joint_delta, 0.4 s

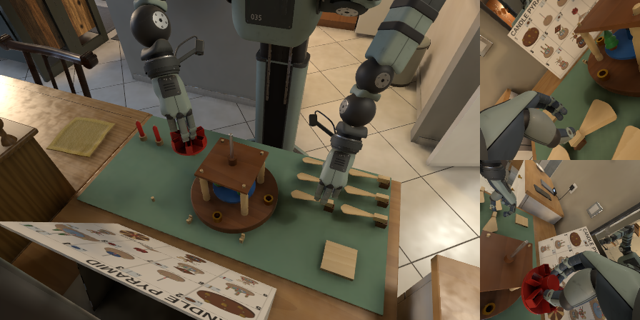R joints 120 17 61 78 39 -16 -58, 609 -22 248, 2 1 -100, 75 66 3, 20, tips 12 18 104, 21 52 106, 5 50 105, -9 35 48. L joints 130 31 10 109 10 14 -27, 539 273 87, -1 -3 -100, -100 3 0, 23, tips 13 -22 104, 20 -58 105, 6 -57 105, -8 -34 55. Torso joints 729. Base. Camera 968 244 646, -61 -25 -75, -36 93 -2

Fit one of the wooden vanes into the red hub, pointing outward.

R562404542489562483604486t501513497i499492497m500495498r500501499 L471508483500485536481499t500500500i500501500m500500500r500499500 B500500500
